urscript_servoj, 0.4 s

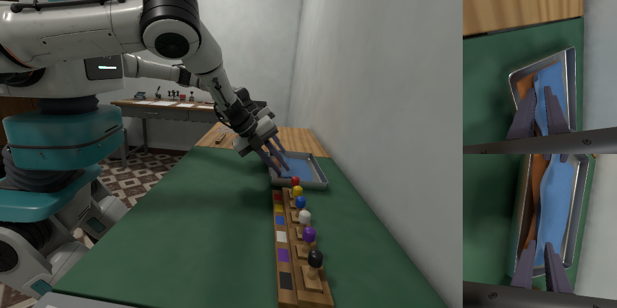R joints 102 5 -125 84 -125 52 19, 636 -1 819, 68 5 -73, 73 -15 67, 16. L joints 82 42 -95 86 66 -38 -51, 671 159 820, 61 -33 -73, 73 -15 67, 16. Torso joints 283. Base. Camera 425 -647 1094, 7 94 -34, 100 -6 5
servoj([1.7805, 0.0869, -2.1841, 1.4696, -2.1738, 0.9003, 0.3342]) # right
rq_move(223) # right
servoj([1.4245, 0.7337, -1.6666, 1.4928, 1.1594, -0.6553, -0.8962]) # left
rq_move(223) # left
set_torso([0.283])
set_base([0.000, 0.000, 0.0000])

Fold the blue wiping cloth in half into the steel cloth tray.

servoj([1.8114, 0.0973, -2.1694, 1.5218, -2.1643, 0.9310, 0.3484]) # right
servoj([1.4475, 0.7643, -1.6606, 1.5506, 1.1579, -0.6943, -0.8770]) # left
set_base([0.000, 0.000, 0.0001])
